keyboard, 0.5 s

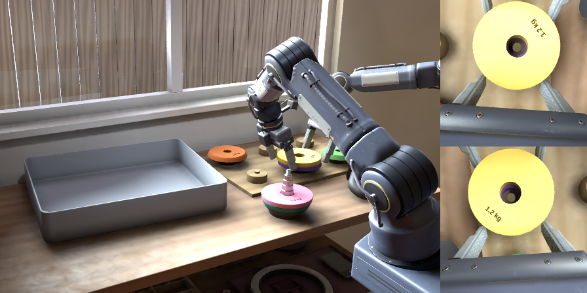R 299 574 1539, -31 94 -18, -48 1 87, 91. L 193 576 1480, 30 94 17, 49 0 -87, 90. Base. Camera 629, 1 34 94, 100 -2 0

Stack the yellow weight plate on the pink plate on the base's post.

R> a2 r43 s4 x2 L> a1 r42 s4 x1
